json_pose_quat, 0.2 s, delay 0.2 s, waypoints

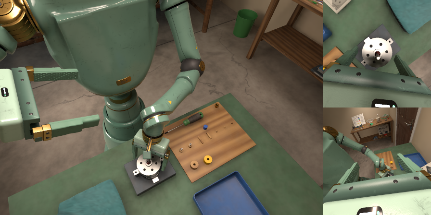R 415 -147 535, -3 91 -41, 100 2 -3, 110. L 434 -40 111, 21 -25 -95, -78 -62 -1, 105. Base. Camera 683 -125 820, -50 27 -82, 48 88 0
{"right": {"position": [0.415, -0.147, 0.535], "rotation": [0.399, -0.592, -0.593, -0.372], "gripper": 0.110}, "left": {"position": [0.434, -0.040, 0.111], "rotation": [0.066, 0.888, -0.430, 0.149], "gripper": 0.105}, "base": [0.000, 0.000, 0.000]}

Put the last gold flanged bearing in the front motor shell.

{"right": {"position": [0.415, -0.146, 0.535], "rotation": [0.398, -0.592, -0.594, -0.372]}, "left": {"position": [0.406, 0.061, 0.121], "rotation": [0.043, 0.945, -0.288, 0.151], "gripper": 0.084}}
